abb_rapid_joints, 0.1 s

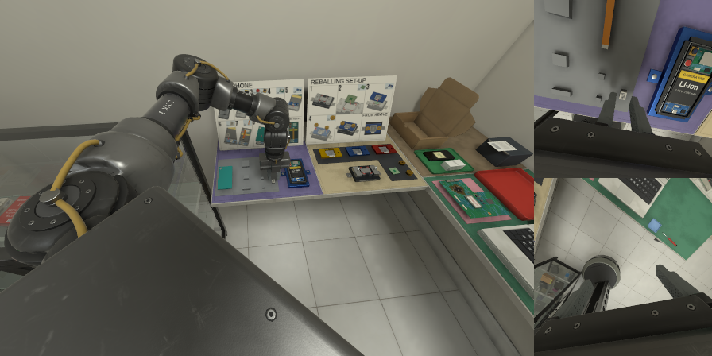R joints -21 147 28 91 -83 51 119, 462 -434 1228, 0 0 -100, 0 -100 0, 110. L joints 91 39 -116 94 -64 -1 7, 524 325 789, 0 0 -100, 67 -74 -1, 24. Torso joints 700. Base. Head 37 51. Camera 111 46 1391, 50 38 -77, 60 -80 0
T_ROB_R: MoveAbsJ [-20.8,146.5,28.3,90.5,-83.1,51.2,119.1], vmax, fine, tool0;
T_ROB_R: g_MoveTo 110.0;
T_ROB_L: MoveAbsJ [90.9,39.2,-116.4,94.2,-64.5,-1.1,6.7], vmax, fine, tool0;
T_ROB_L: g_MoveTo 24.1;
Set_torso [700.0];
Set_base [0.0,0.0,0.0];
Set_head [37.2,50.7];

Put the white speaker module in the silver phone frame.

T_ROB_R: MoveAbsJ [-20.9,146.6,28.3,90.5,-83.1,51.2,119.1], vmax, fine, tool0;
T_ROB_L: MoveAbsJ [90.2,39.0,-116.5,93.7,-64.0,-1.4,6.6], vmax, fine, tool0;
Set_base [-0.1,0.0,0.0];
Set_head [37.1,50.7];
